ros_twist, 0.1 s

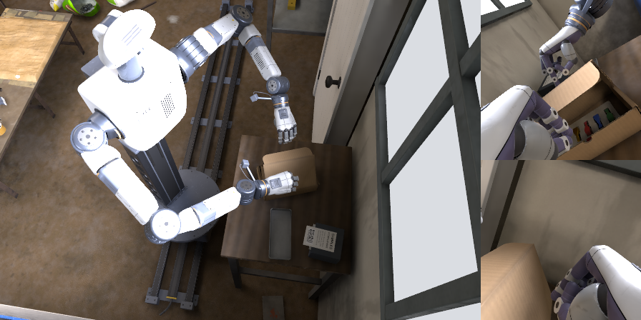R 549 205 143, 14 60 -79, 60 58 55, 0, tips 21 44 80, 17 48 124, 6 43 74, -10 41 66, -22 39 60. L 420 317 147, 26 -22 -94, -72 61 -34, 0, tips 15 -40 124, 21 -51 126, 4 -49 125, -13 -51 122, -27 -53 110. Base. Camera 812 -361 1435, -32 35 -88, 77 63 -3

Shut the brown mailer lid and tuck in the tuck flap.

right_twist: {linear: {x: -0.014, y: 0.009, z: 0.002}, angular: {x: 0.00, y: 0.00, z: 0.00}}
right_gripper: {position: 0.000}
right_thumb: {thumb_x: 0.000, thumb_y: 0.000, thumb_z: 0.000}
right_index: {index_x: 0.000, index_y: 0.000, index_z: 0.000}
right_middle: {middle_x: 0.000, middle_y: 0.000, middle_z: 0.000}
right_ring: {ring_x: 0.000, ring_y: 0.000, ring_z: 0.000}
right_little: {little_x: 0.000, little_y: 0.000, little_z: 0.000}
left_twist: {linear: {x: 0.000, y: 0.000, z: 0.000}, angular: {x: 0.00, y: 0.00, z: 0.00}}
left_gripper: {position: 0.000}
left_thumb: {thumb_x: 0.000, thumb_y: 0.000, thumb_z: 0.000}
left_index: {index_x: 0.000, index_y: 0.000, index_z: 0.000}
left_middle: {middle_x: 0.000, middle_y: 0.000, middle_z: 0.000}
left_ring: {ring_x: 0.000, ring_y: 0.000, ring_z: 0.000}
left_little: {little_x: 0.000, little_y: 0.000, little_z: 0.000}
cmd_vel: {linear: {x: 0.000, y: 0.000}, angular: {z: 0.00}}
